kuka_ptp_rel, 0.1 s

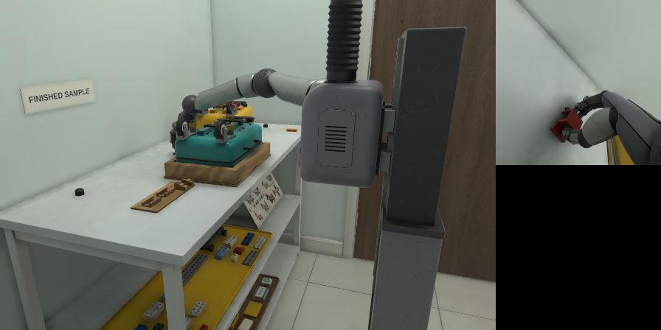R joints 104 36 43 48 -82 -41 38, 675 -372 787, -4 -10 -99, 93 -38 0, 25, tips 13 20 104, 20 57 105, 5 58 105, -8 34 56. Torso joints 637. Base. Camera -31 799 1153, 33 -89 -31, -94 -34 -1

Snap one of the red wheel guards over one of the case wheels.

PTP_REL {A1 -0.03, A2 -0.02, A3 0.01, A4 -0.05, A5 0.04, A6 0.00, A7 -0.04}
GRIP(21.4)
SET_thumb({thumb_x 0.0, thumb_y -3.7, thumb_z 0.3})
SET_index({index_x 0.0, index_y 2.9, index_z 0.1})
SET_middle({middle_x 0.0, middle_y -2.2, middle_z 0.1})
